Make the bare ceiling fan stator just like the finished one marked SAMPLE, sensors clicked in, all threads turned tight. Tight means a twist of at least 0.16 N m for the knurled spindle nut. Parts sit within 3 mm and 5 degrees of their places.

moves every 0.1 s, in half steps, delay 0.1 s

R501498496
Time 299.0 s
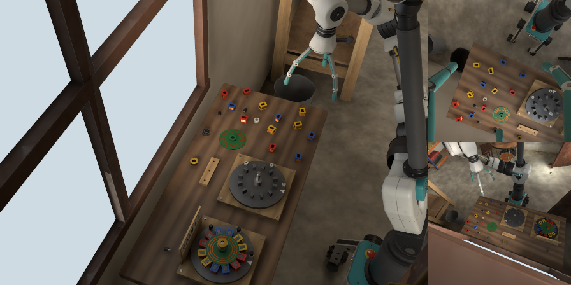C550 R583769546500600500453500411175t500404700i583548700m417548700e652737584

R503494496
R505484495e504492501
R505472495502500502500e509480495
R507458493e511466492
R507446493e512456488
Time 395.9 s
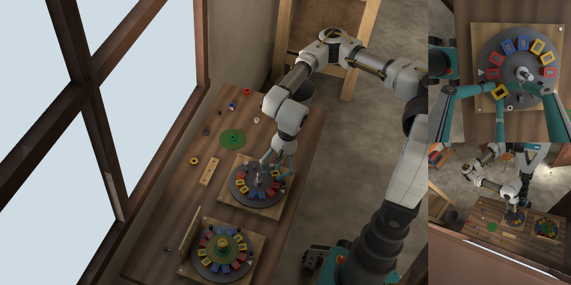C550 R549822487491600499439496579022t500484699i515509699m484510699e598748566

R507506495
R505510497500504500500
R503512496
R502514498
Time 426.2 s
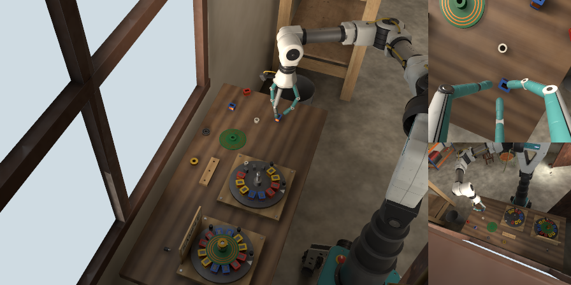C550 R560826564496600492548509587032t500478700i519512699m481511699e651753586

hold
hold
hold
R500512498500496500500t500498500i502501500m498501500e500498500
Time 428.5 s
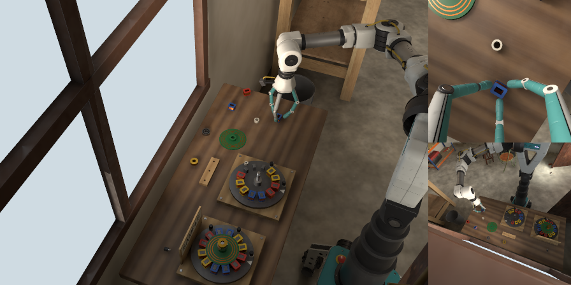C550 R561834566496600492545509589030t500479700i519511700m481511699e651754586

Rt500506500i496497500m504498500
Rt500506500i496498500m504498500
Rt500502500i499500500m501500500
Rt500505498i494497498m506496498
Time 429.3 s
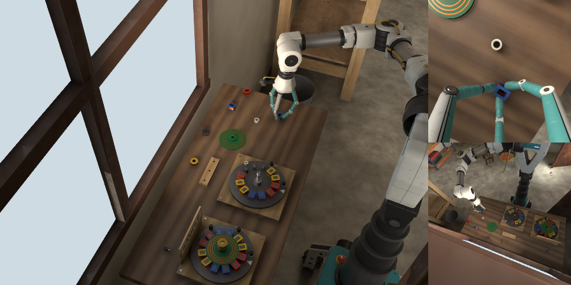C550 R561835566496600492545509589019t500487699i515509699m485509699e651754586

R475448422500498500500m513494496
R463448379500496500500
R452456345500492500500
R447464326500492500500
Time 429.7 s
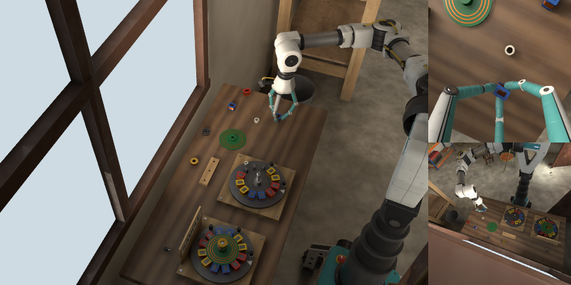C550 R558829558496600492545509589019t500487699i515509699m485509699e647754586

R446470318500492500500
R446472316500492500500
R447474324500492500500e371512453
R450476333500492500500
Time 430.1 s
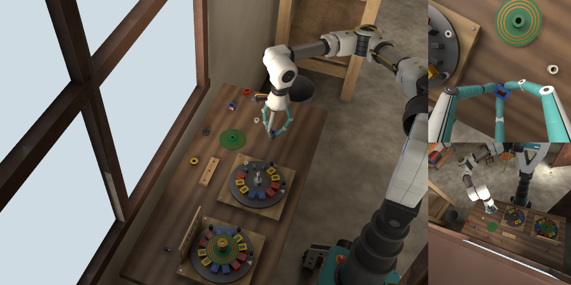C550 R550824531497600492541509591019t500487699i515508699m485509699e629757581

R457480354500494500500
R464486375
R472494405
R480500430500498502500
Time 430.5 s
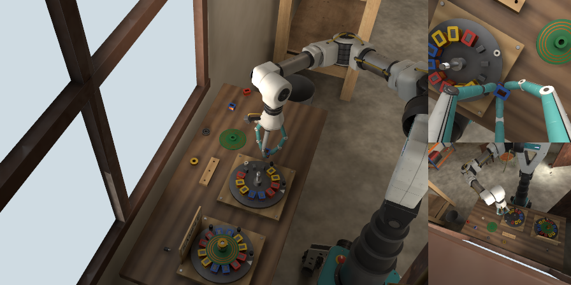C550 R542821506497600492538508592019t500487699i515508699m485509699e608758571

R490504456
hold
hold
hold
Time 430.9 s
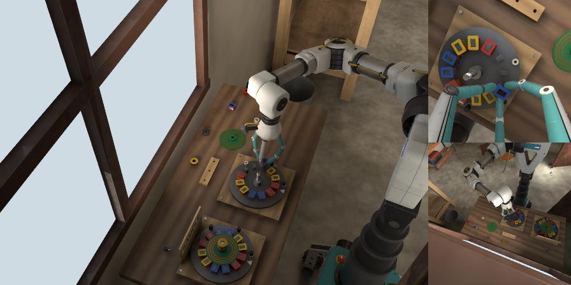C550 R540822499497600492537509593019t500487699i515508699m485509699e604759568

Rt500507497i487494495m513495495
hold
hold
R499500494500498500500
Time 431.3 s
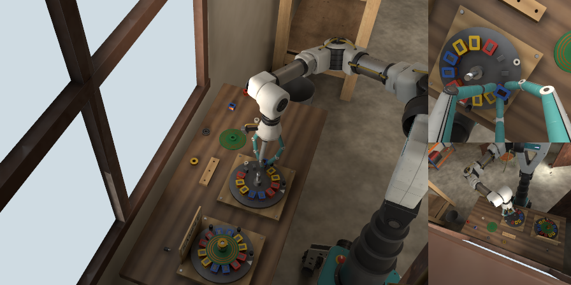C550 R540822499496600492537509593019t500487699i515509699m485509699e604759568

R499502492500496500500
R499506490
R501508492
R501512496
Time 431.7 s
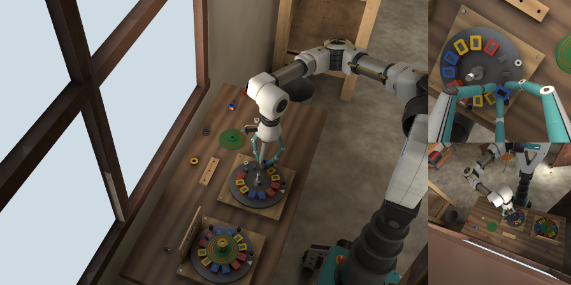C550 R540823498497600492535509593019t500487698i515509699m485509699e604760568

R500514498t500507498i486494495
R500514498
R500514498
R500514498
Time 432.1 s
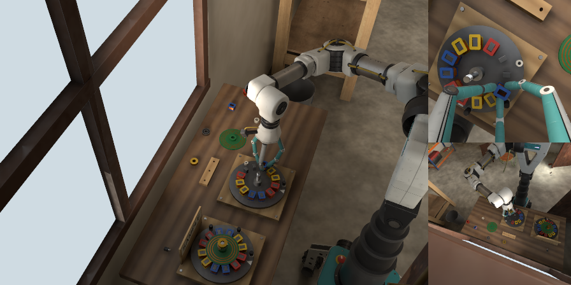C550 R540825498497600492535509593019t500487698i515509699m485509699e604761568

R500514498
R503514496
R503510496
hold
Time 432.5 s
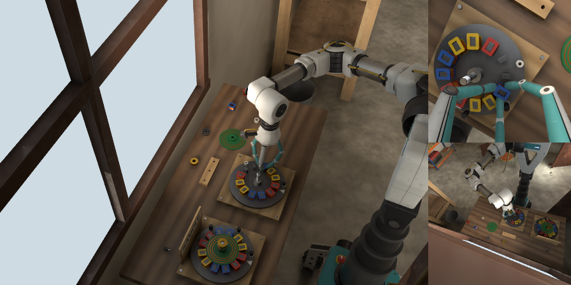C550 R540827498497600492535509593019t500487699i515509699m485509699e605762567

hold
Rt500506499i486495496m513495496
hold
hold
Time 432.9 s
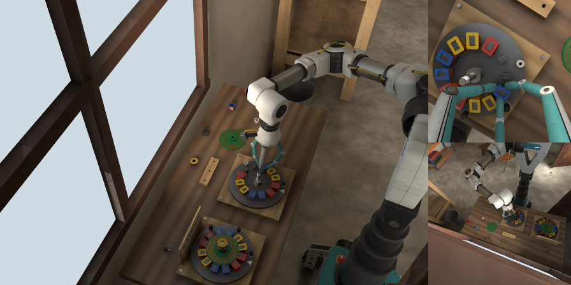C550 R540828498497600492535509593019t500487699i515509699m485509699e605762567

R500500498i487496496m511496497
Rt500502499i495498498m505498498
Rt500499500i501500500m499500500
Rt500499500
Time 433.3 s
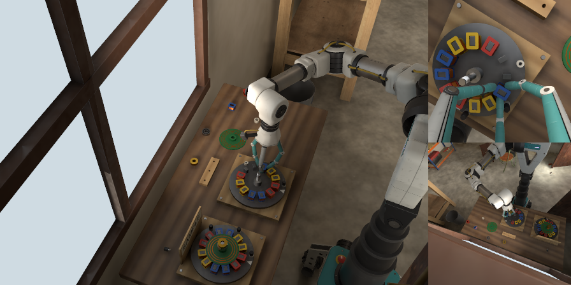C550 R540828498497600492535509593020t500487699i516509699m485510699e605762567

Rt500498500i501501500m498501500
R501496496t500498500i502502500m498501500
R501482496500502498500t500495500i504503500m496502500
R501464496502508498500t500494500i503502500m494503501
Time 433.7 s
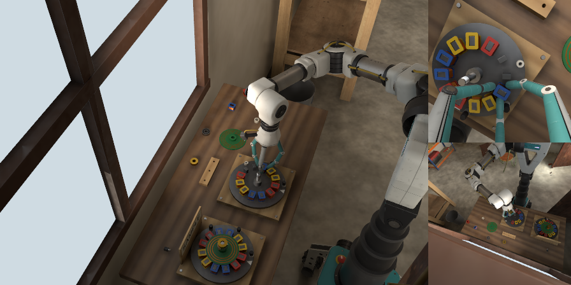C550 R540828498497600492535509593027t500483699i519511699m483511699e605762567

R501448496505526497500t500495500i501500500m493502501
R501438496507546495500m494501501
R499430496509566493500m500499500
R499426496511578492500m503498500
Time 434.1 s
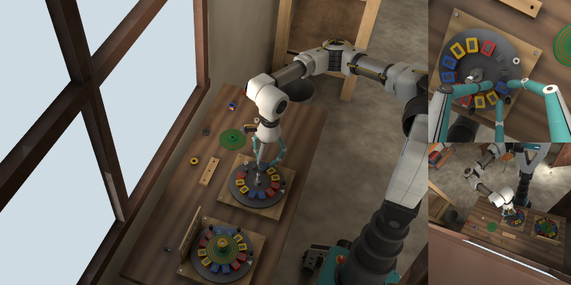C550 R540819498498600495552506585035t500478699i520511699m477513700e602758567

R499428494509570491500m504498500
R501434494509556495500e475454492
R501442496505534497500e484446500
R502450498504518499500e491448505
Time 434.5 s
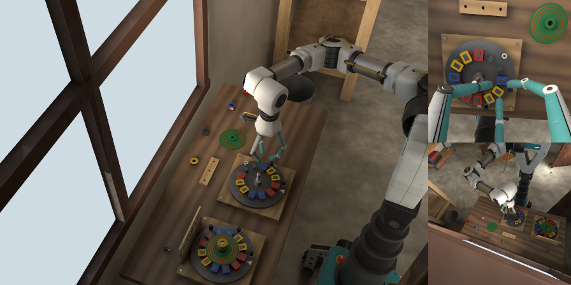C550 R540810498500600499576501565032t500478699i520511699m480511700e598754565

R500466498
hold
R500492498
hold
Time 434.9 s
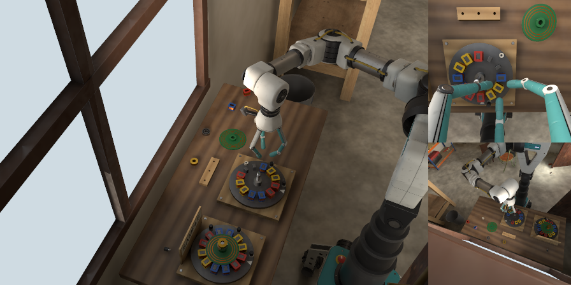C550 R540805498500600500579499561032t500478699i520511699m480511700e596748565

hold
hold
B501503504
B502512517
B503524535
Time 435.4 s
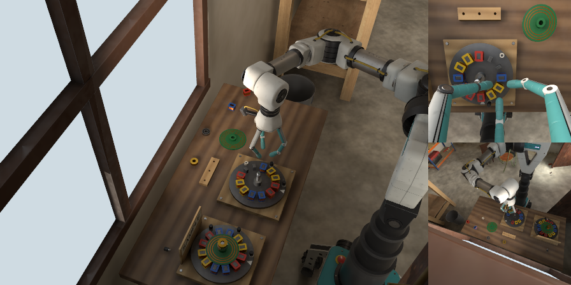C550 R539805496500600500578500563032t500478699i520511699m480511700e593747563

B503535552
B504543562
B504545566
B505542563
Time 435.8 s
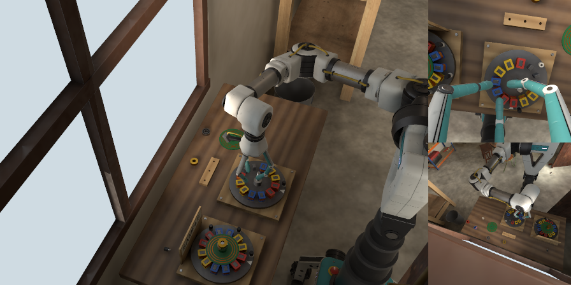C550 R525805469501600500568499573032t500478699i520511699m480511700e572747545

B504534553
R507496509 B503523538
B501510519
hold
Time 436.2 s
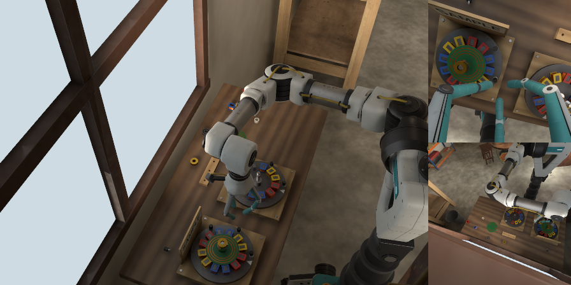C550 R515805439501600502557498582032t500478699i520511699m480511700e549747521

hold
hold
hold
hold
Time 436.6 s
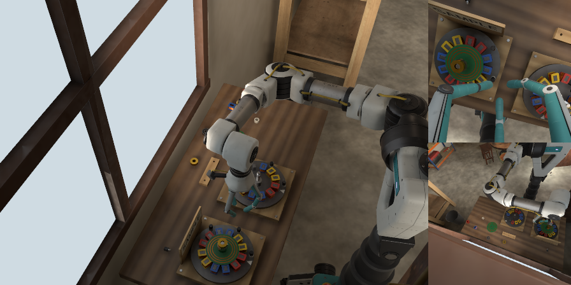C550 R516805443500600500557500582032t500478699i520511699m480511700e550747522

hold
hold
hold
hold
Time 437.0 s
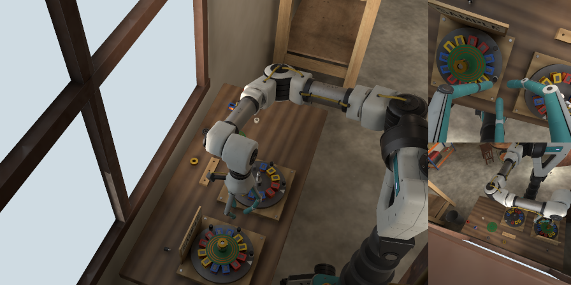C550 R515805441500600501557499582032t500478699i520511699m480511700e549747521

hold
R497474495500502500500t500503500i497499500m503499500e496474499
R485454492500508500500t500504499i495497498m506497498e490450497
R448440482500520500500t500501500i499499500m502499500e476440472
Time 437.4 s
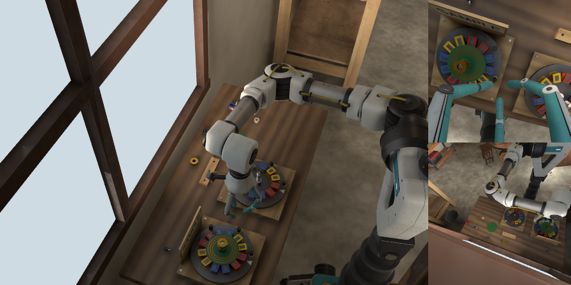C550 R515804441500600500558499582029t500480699i518511699m482510700e549747521

R407442472500534500500t500502499i497498499m503498499
R368458462500546500500t500506498i493496498m507496498
R345474457500552502500t500501500i499500500m501499500
R335486454500554502500t500497501i503502501m497502501
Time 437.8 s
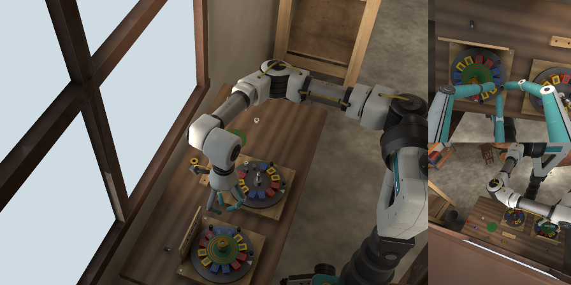C550 R498796436501600500573499568015t500485698i512507697m489507698e543737511

R333496453502554502500t500496502
R333508453502556502500i502501501m497502501
R337526454501556504500
R358564459501556504500
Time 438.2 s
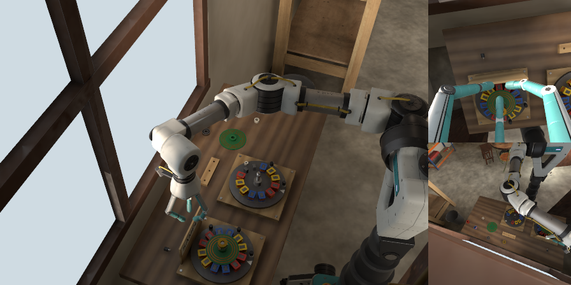C550 R476796430502600500588498548026t500481700i517510699m484510699e537735496

R385600469501554504500
R426626481501552504500
R459634490501546504500
R482626495499540504500
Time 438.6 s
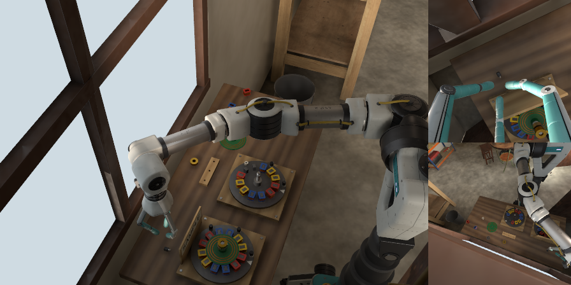C550 R458810425502600500598498521026t500481700i517510699m483510699e533737474

R494610499499532504500
R500588498
R503566496
R502542498
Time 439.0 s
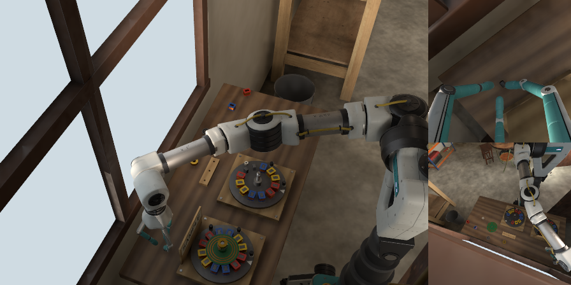C550 R457828425500600500600500505026t500481700i517510699m483510699e534747470

hold
hold
hold
hold
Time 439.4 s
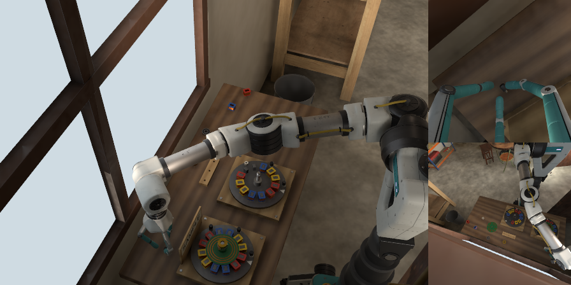C550 R457831425500600500600500504026t500481700i517510699m483510699e534749469

hold
R506500501502544500500
R510504503502580500500
R510512503502582500500
R508518501
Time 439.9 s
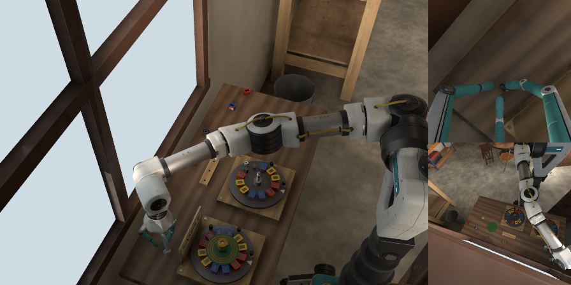C550 R457832426500600500597500476026t500481700i517510699m483510699e535749470

R506526499
R505528497
hold
R502512498
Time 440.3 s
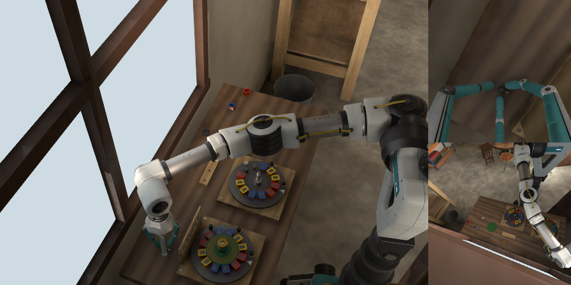C550 R458835426500600501594500466026t500481700i517510699m483510699e535751470

hold
hold
hold
R502498498500496500500t500503500i498499500m502499500
R500500498498490500500t500505500i496498500m504497500
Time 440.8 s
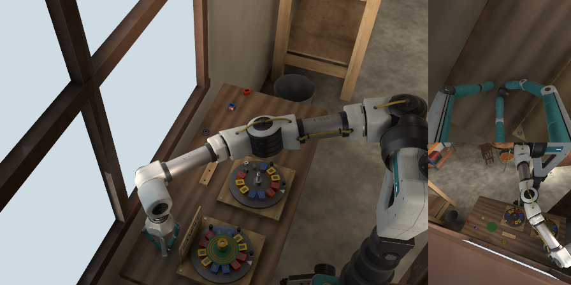C550 R458836426500600501594500466025t500481700i516509699m484510699e535752469

Rt500505500
Rt500505500i496498500m504497500
Rt500505500i496498500m504498500
Rt500505500i496498500m504498500
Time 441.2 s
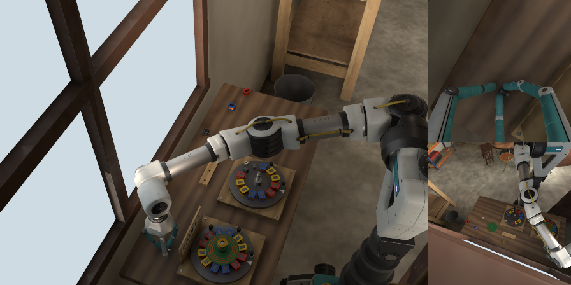C550 R457836426500600500595500470013t500488700i512507699m488506700e535752469

Rt500505500i501500500m501500500
Rt500505500i500501500
Rt500505500m500501500
Rt500501499i497499499m503499499
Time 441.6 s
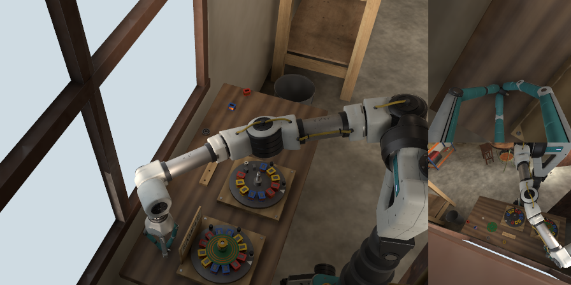C550 R457836425500600500596500470010t500494700i512507700m488506700e535752469

Rt500504498i492495497m508495497
Rt500505497i490494496m510494496
Ri491495497
Rt500505498m509496497
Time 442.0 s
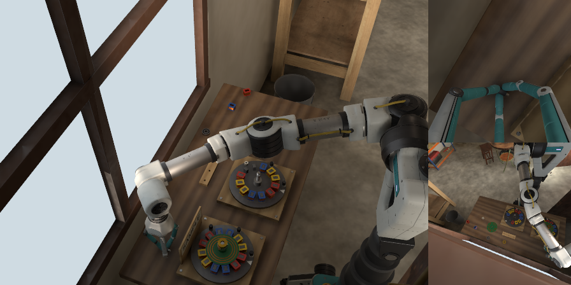C550 R457837425500600500595500470007t500495699i511506699m490505699e535752469

hold
R502494498
R502470498
R502440498500496502500
R504398501491482505500
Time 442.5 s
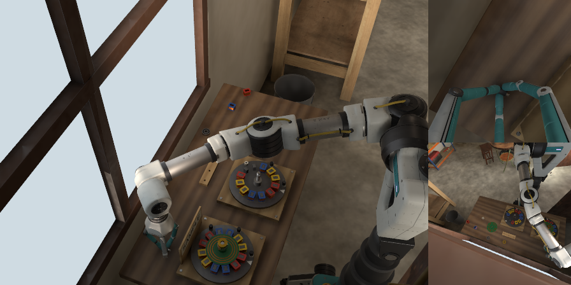C550 R457835426500600500595500470007t500495698i511506699m490505699e535750470

R509368507483466508500
R526348530472452512500
R547346553467442515500
R576374588467438521500
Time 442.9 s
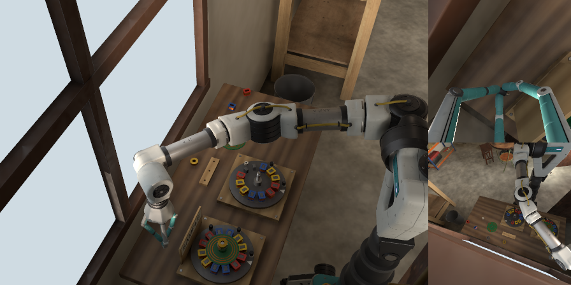C550 R458819426497600493599501483007t500495698i511506699m490505699e535745481

R602410614466436525500
R622452635468436528500e620554726
R630478644467436530500e648566714
R634494647469436532500
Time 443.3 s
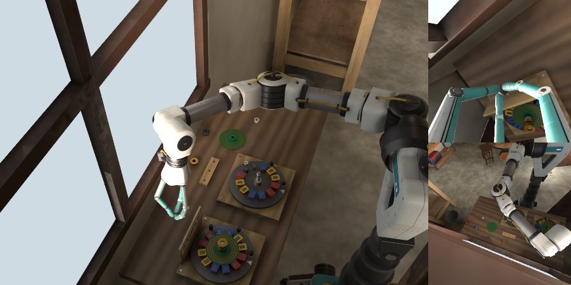C550 R469803440491596474598514514007t500495698i511506699m490505699e545746515

R634500649470438536500
R634502647472440540500
R634502647472442542500
R634502647473444545500
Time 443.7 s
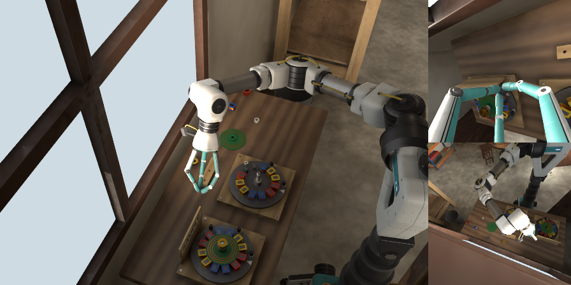C550 R491802465485586452582538543007t500495698i511506699m490505699e580757549

R632504647475446549500
R630510644474448553500
R627518642476450555500
R613544628478454555500
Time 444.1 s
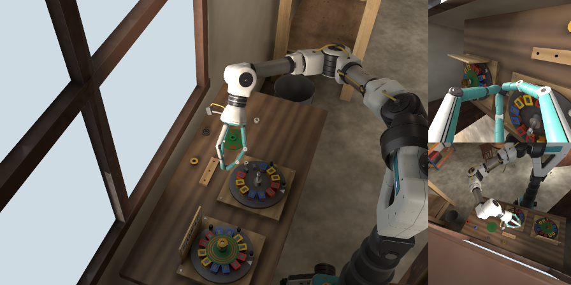C550 R511803486480574435555563555007t500495698i511506699m490505699e613757562

R593572607480460552500
R564592574485470544500
R540600544489478535500t500504499i491497497
R519590521
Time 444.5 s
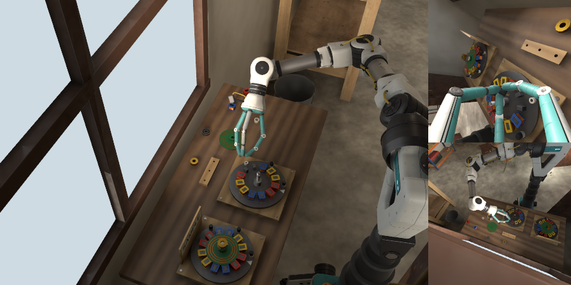C550 R523810501478562425528578556007t500495698i511506699m490505699e628753564

R511572506496492512500
R504546499
hold
hold
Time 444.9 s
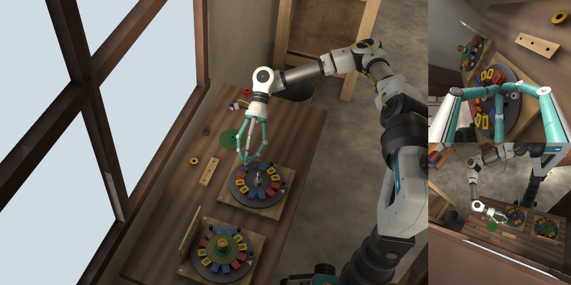C550 R526823504476557421517582554007t500495699i511506699m490505699e630758563

hold
hold
hold
hold
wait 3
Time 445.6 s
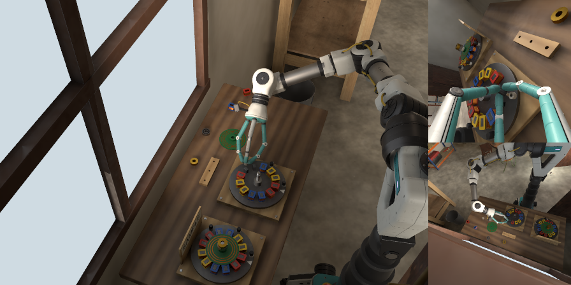C550 R525824503476557421517582554007t500495699i511506699m490505699e630758563

R501498496
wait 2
R502498500502500500500
R501498504
R499500504
R500502502
R500506498
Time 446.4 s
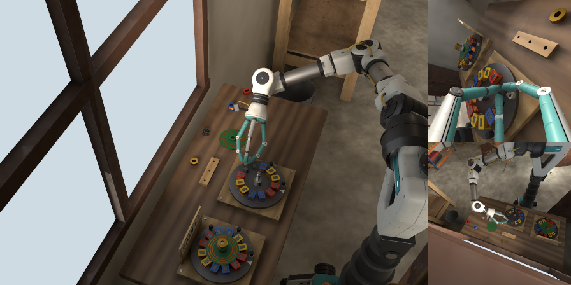C550 R525824504476557422516582555007t500495699i511506699m490505699e629758563

R501506496
R501506494
hold
hold
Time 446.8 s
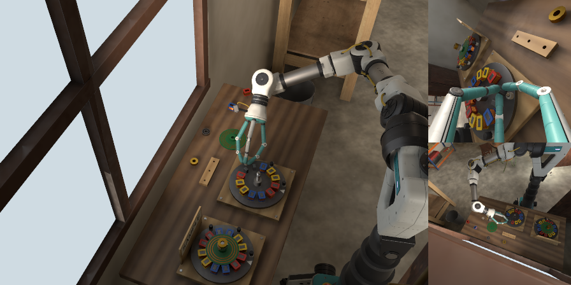C550 R525825504476557422516582555007t500495699i511506699m490505699e629759563

hold
hold
R502500500i491496497m510497497
R504500503e500494502
R505500507
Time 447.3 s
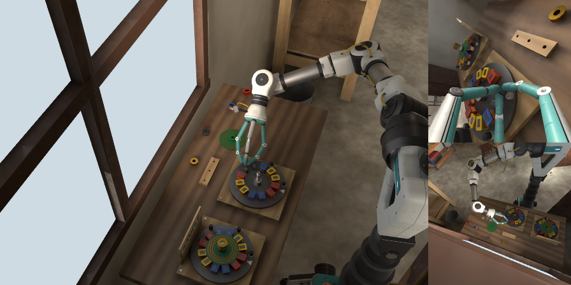C550 R525825504476557422516582555007t500495699i511506699m490505699e629759563

R505498509
R505498509
R505498509
R505498509
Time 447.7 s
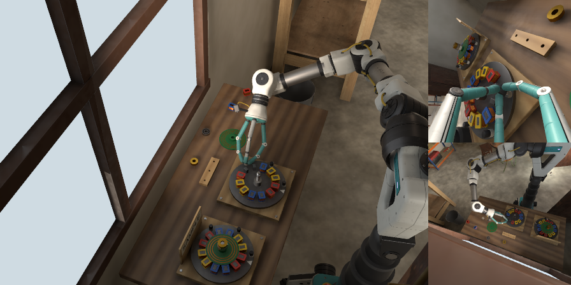C550 R526825505476557422516582555007t500495699i511506699m490505699e629758563

R505498507t500503499
hold
hold
hold
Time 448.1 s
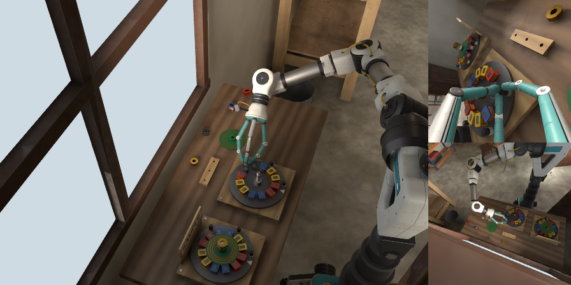C550 R526826506476557421516582555006t500495699i511504699m490504699e629758563

R502498502t500502499i495499498m505499498
R500498500t500501500i500501500m499500500
Rt500499500i501501500m499501500
Rt500499500i501501500m499501500
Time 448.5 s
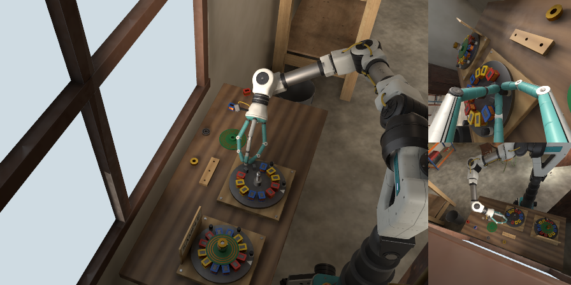C550 R526826506476557421516582555007t500494699i511504699m489504699e630758563

Rt500498500i502501500m499502500
R500494498502500500500t500498500i502502500m498502500
R501484496508500497500t500491500i505504500m495504500
R501474492519500495500t500491500i503504500m496503500
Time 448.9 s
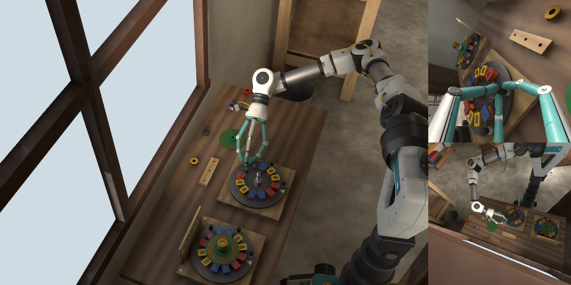C550 R526826506476558422516582555013t500491699i514506699m486506699e629758563

R500468486544500486500i501502500m499502500
R501470482570498478500
R497474477595498470500
R493478479612500466500
